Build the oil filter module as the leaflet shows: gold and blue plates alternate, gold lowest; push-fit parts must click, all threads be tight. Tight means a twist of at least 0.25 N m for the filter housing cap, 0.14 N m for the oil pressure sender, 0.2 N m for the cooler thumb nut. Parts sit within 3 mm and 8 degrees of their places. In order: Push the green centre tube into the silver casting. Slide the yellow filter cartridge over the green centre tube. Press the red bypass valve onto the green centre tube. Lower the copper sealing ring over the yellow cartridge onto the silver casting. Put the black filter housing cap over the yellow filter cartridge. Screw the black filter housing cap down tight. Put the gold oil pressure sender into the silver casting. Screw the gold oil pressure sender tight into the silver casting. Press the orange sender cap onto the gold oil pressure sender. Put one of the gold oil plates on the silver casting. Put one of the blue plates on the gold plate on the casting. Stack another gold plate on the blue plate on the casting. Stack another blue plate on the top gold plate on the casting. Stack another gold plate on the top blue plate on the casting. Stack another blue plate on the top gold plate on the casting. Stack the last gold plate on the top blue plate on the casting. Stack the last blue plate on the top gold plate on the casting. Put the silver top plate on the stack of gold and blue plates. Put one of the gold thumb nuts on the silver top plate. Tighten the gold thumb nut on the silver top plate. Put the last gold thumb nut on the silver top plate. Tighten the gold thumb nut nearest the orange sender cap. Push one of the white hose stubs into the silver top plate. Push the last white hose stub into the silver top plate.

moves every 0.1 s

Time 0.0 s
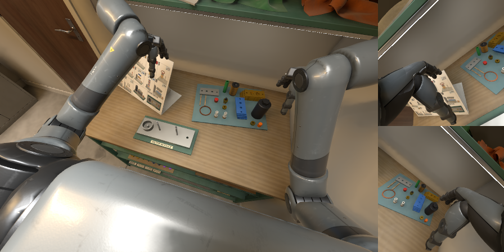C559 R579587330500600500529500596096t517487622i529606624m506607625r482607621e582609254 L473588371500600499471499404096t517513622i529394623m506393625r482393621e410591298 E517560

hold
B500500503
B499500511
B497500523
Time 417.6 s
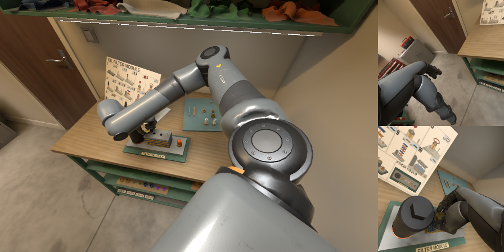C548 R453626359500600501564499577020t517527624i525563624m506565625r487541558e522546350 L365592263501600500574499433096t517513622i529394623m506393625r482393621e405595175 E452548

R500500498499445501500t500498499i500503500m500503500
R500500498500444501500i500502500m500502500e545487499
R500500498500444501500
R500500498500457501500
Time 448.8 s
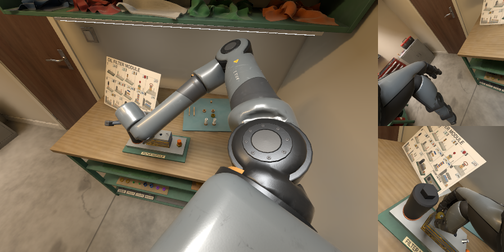C548 R452626358500600500504500600015t516531623i525561624m506564624r487540564e534543351 L365592263501600500574499433096t517513622i529394623m506393625r482393621e404595175 E452548

R500499501500519500500t505531487i499486495m500484493r500500497e482500500
R500499502500534500500t506534485i499484494m500482492r500500497
R501500502500541500500t508536483i499483493m500480491r500500497
R503499502500540500500r500500497
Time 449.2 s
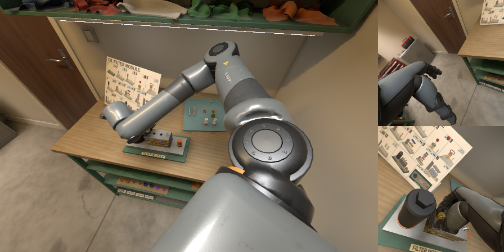C548 R452626359499600500544500590014t512531623i525558623m506565625r487540561e525545350 L365592263501600500574499433096t517513622i529394623m506393625r482393621e405595175 E452548

R504500501500527499500t511533485i499488495m500480491 L502499501
R505500499500512499500t507530487i499493497r500501498
Rt507529488i500496498m500481491r500501498
R505500498t506527489
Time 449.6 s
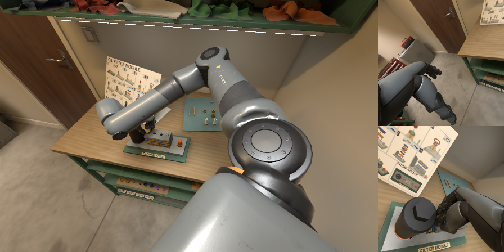C548 R452626359499600500565500576011t516532623i524555622m506565625r487541558e520547350 L366592263501600500574499433096t517513622i529394623m506393625r482393621e405595175 E452548

Ri500496499m500482492r500501499
Rt505526490
hold
R505500498i500496498r500501499
Rt504519494i500498499m500487495r500501500
Rt501507498i500499499m500495498r500500501
Rt500499500i500501500m500501500r500499500
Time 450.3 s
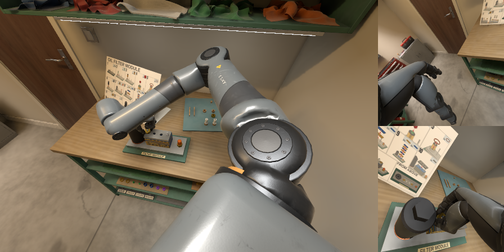C548 R452626359500600500565500576013t516531623i524556623m506565625r486542557e521547350 L366592263501600500574499433096t517513622i529394623m506393625r482393621e405595175 E452548

Ri500502500m500501500r500499500
R504500497t500499500m500502500 L502498498
Rt501499500i500503501m500502500
Rt500496500i501506501m500505500r500500502 L501499498
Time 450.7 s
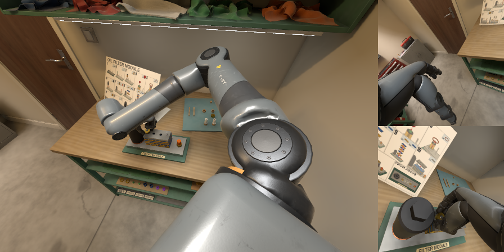C548 R452626359500600500566500575020t517527624i525560624m506568625r487542557e520547350 L365592263501600500574499433096t517513622i529394623m506393625r482393621e404595175 E452548

Rt500496500i501508501m500503500r500499505
Ri501509500m500501499r500499505
Ri500505500r500499506
Rt501500500m500499500r500499505
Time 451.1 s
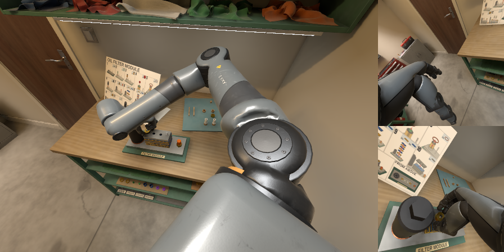C548 R452626359500600500565500576029t516524624i526569624m506569624r487540564e520547350 L365592263501600500574499433096t517513622i529394623m506393625r482393621e404595175 E452548

Rt500501500
Rr500500502
hold
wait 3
R499500500
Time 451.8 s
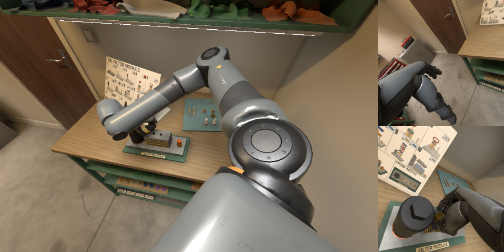C548 R452626359500600500565500576028t516525624i526569624m506569625r487540566e520547350 L365592263501600500574499433096t517513622i529394623m506393625r482393621e404595175 E452548

hold
hold
hold
Rt500496500i500504501m500504500
hold
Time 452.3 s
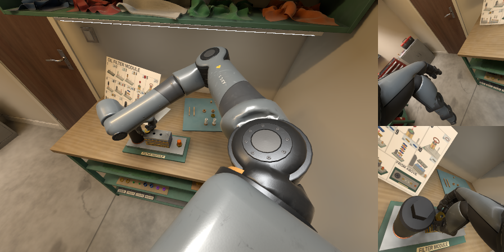C548 R452626359500600500565500576032t516523624i526571625m506571625r487540566e520547350 L365592263501600500574499433096t517513622i529394623m506393625r482393621e404595175 E452548

Ri500503500
hold
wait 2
R500496500
R500490500
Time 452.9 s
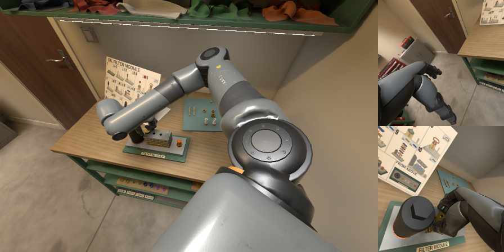C548 R452626359500600500565500576035t516521624i526573625m506573625r487540566e520547350 L365592263501600500574499433096t517513622i529394623m506393625r482393621e404595175 E452548

R500486500e502489500
R501486499e502490500
R500489499
R500495500
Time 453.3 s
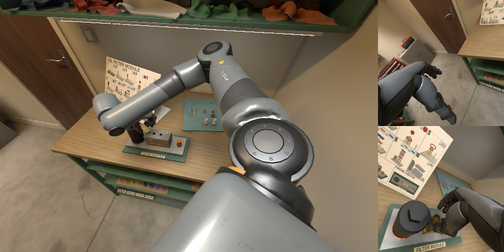C548 R452620359500600500565500576035t516521624i526573625m506573625r487540566e521544350 L365592263501600500574499433096t517513622i529394623m506393625r482393621e404595175 E452548

hold
hold
R503497502500498500500t500495500i500505500m500505500
R507494503500495500500t500492500i501507500m500508500
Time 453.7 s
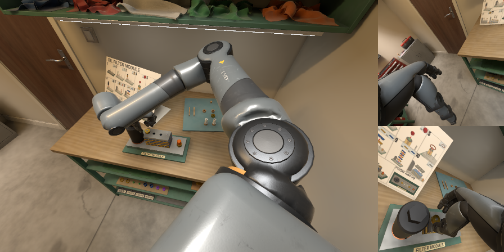C548 R453619359500600500564500577038t516520624i526574625m506574625r487540566e522543350 L365592263501600500574499433096t517513622i529394623m506393625r482393621e405595175 E452548

R515495508500491500500
R524498513500488500500
R531502517500485500500
R533504519500483500500
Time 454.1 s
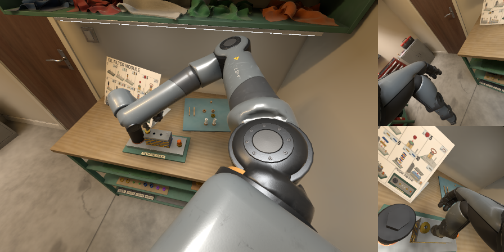C548 R462618364500600500550500587050t516513624i527580625m506581625r487540566e535541350 L365592263501600500574499433096t517513622i529394623m506393625r482393621e405595175 E452548

R533505519500482500500
R534506518500482500500
R534506518500482500500
R533506518500482500500
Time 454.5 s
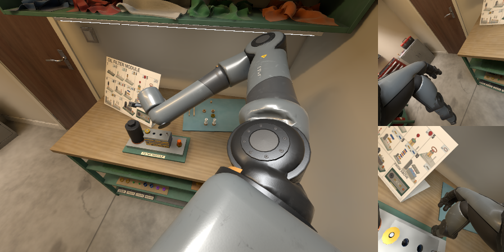C548 R476621373500600500525500597051t516513624i527580625m506581625r487540566e554537346 L365592263501600500574499433096t517513622i529394623m506393625r482393621e404595175 E452548

R533506518500483501500
R534507519500483501500
R534507519500482501500
R533507519500482500500
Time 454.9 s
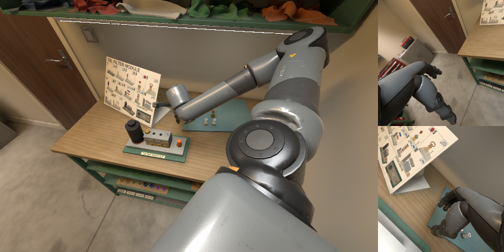C548 R491624381500600500498500600051t516513624i527580625m506581625r487540566e570533337 L365592263501600500574499433096t517513622i529394623m506393625r482393621e404595175 E452548

R533506519500482500500
R533506519500483501500
R534507519500483501500
R534507519500482501500
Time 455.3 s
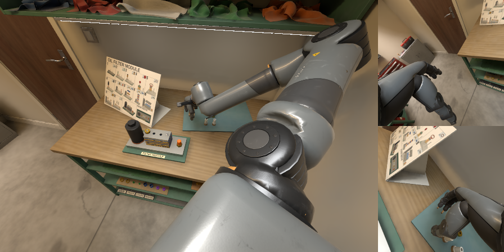C548 R505627389500600500471500596051t516513624i527580625m506581625r487540566e579529329 L365592263501600500574499433096t517513622i529394623m506393625r482393621e404595175 E452548

R533507519500482500500
R533507519500483500500
R533507519500483501500
R531507517499483501500
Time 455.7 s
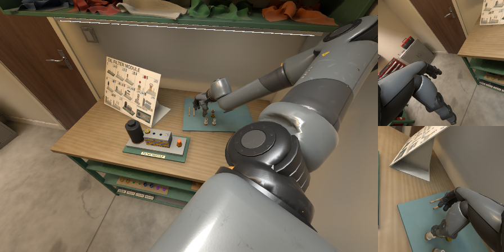C548 R520630397500600500447500585051t516513624i527580625m506581625r487540566e582527325 L365592263501600500574499433096t517513622i529394623m506393625r482393621e404595175 E452548

R524505513500487500500
R514503509501492500500
R510501508500495500500
R510501507500496499500
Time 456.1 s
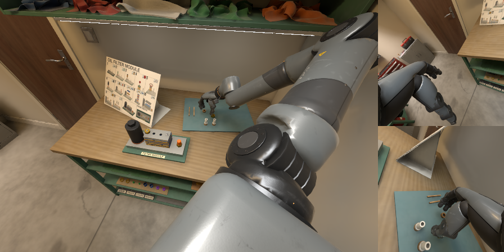C548 R528631402500600501435499576051t516513624i527580625m506581625r487540566e580526326 L365592263501600500574499433096t517513622i529394623m506393625r482393621e404595175 E452548

R511503505499495499500e496499503
R511503505499495499500e498503503
R512507501497493499500e500504502
R512507505498492501500e499507504
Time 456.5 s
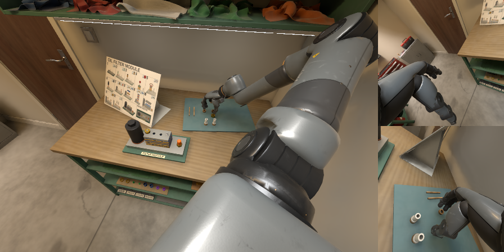C548 R532633403501600500429501570051t516513624i527580625m506581625r487540566e579527328 L365592263501600500574499433096t517513622i529394623m506393625r482393621e404595175 E452548

R513507508500491501500e496507506
R514507508500491500500e495507506
R514508507500491500500e495508508
R512510506500491501500e495509509
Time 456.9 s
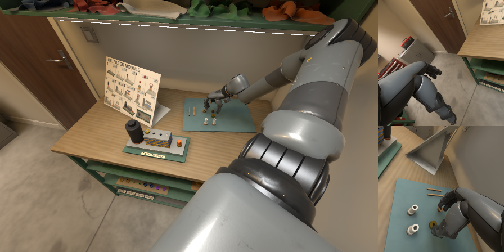C548 R536635406501600500422501563051t516513624i527580625m506581625r487540566e578529330 L365592263501600500574499433096t517513622i529394623m506393625r482393621e404595175 E452548

R510510505e496508508
R507509503500494502500e475496513
Re465488516
Re472491512
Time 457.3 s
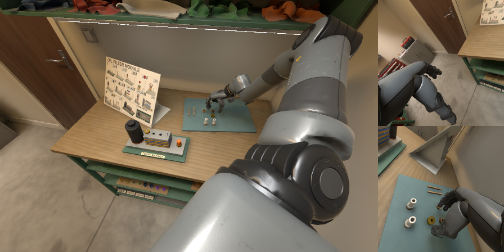C548 R538637408499600500418499557051t516513624i527580625m506581625r487540566e569527334 L365592263501600500574500433096t517513622i529394623m506393625r482393621e404595175 E452548

Re490498504
Re499499500
Re500500500
Re501500500
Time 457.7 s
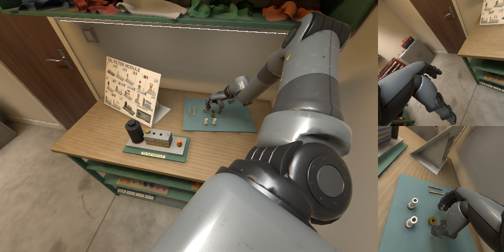C548 R539637407499600500418499557051t516513624i527580625m506581625r487540566e567526335 L365592263501600500574499433096t517513622i529394623m506393625r482393621e404595175 E452548

Re498499501
Re497499501
Re500500500
Re500500500
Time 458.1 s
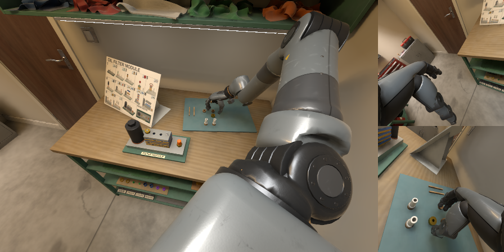C548 R539637407499600500418499557051t516513624i527580625m506581625r487540566e567526335 L365592263501600500574499433096t517513622i529394623m506393625r482393621e404595175 E452548

hold
hold
R500502500t500505500i500497500m500496499e494499502
R499505500t500510500i499491500m500490499e490500504
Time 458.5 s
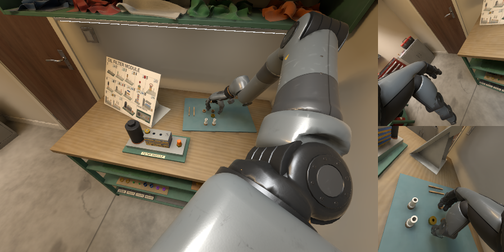C548 R539638407499600500418499557049t516514624i527579625m506580625r487540566e565526335 L365592263501600500574499433096t517513622i529394623m506393625r482393621e404595175 E452548

Rt500513500i499488500m500488500e494501503
R500501500500500499500t501511500i499488500m500488500
Rt501501500i500498500m500499500
Rt501510498i500495499m500495499r500500499
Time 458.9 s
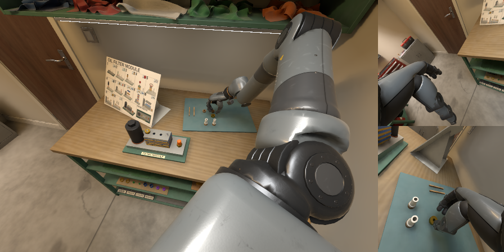C548 R538639407500600500418500557024t517526624i525567625m506567624r487540566e564526336 L365592263501600500574499433096t517513622i529394623m506393625r482393621e404595175 E452548

Rt500501500i500498500m500498500r500500501
R500500500t500503500i500496500m500496500r500500501
Rt500504499m500497499r500500501
Rt502521493i499490497m500490496r500500497
